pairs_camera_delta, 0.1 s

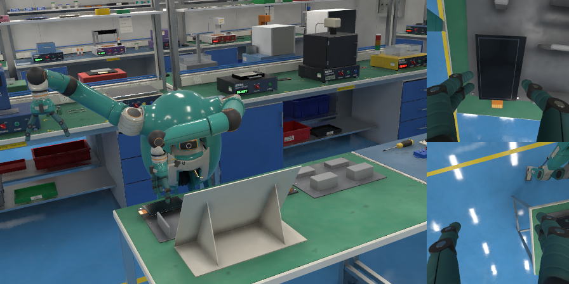R -653 -28 1708, 6 95 31, 96 -14 24, 126, tips 0 -75 146, 12 74 147, -12 74 147. L -201 209 1720, 4 94 34, 47 28 -83, 83, tips 0 51 146, 12 -50 146, -12 -49 147. Base. Camera 824, -5 -94 -33

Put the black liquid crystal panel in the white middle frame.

R: position x=+0 y=+0 z=+0 index index_x=+0 index_y=+0 index_z=+0 middle middle_x=+0 middle_y=+0 middle_z=+0 | L: position x=+3 y=+15 z=+6 rotation rx=+0.0 ry=-0.2 rz=-0.1 grip=-1 thumb thumb_x=+0 thumb_y=-1 thumb_z=+0 index index_x=+0 index_y=+0 index_z=+0 middle middle_x=+0 middle_y=+0 middle_z=+0 | base forward=+0 left=+0 turn_left=+0.0
